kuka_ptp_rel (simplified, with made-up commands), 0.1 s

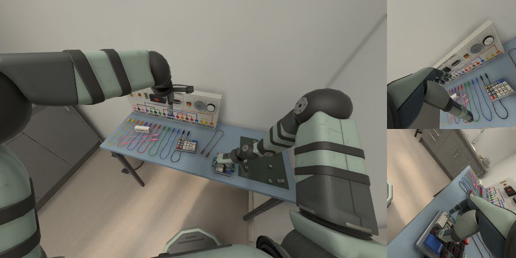R joints 122 21 -7 114 -31 -2 -84, 426 -194 49, 0 -1 -100, 42 91 -1, 30, tips 13 9 105, 12 67 105, 5 37 60, -8 34 54. L joints 147 -1 43 84 44 -24 -3, 571 25 360, 0 0 -100, -100 0 0, 81, tips 13 10 103, 18 -89 104, 3 -89 105, -11 -90 102. Torso joints 771. Base. Camera 134 -12 684, 67 -9 -73, -13 -99 0

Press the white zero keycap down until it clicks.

R: PTP_REL {A1 0.79, A2 -0.78, A3 -0.50, A4 0.29, A5 1.01, A6 -0.37, A7 0.61}
R: GRIP(28.5)
R: SET_middle({middle_x 0.0, middle_y -0.3, middle_z 1.0})
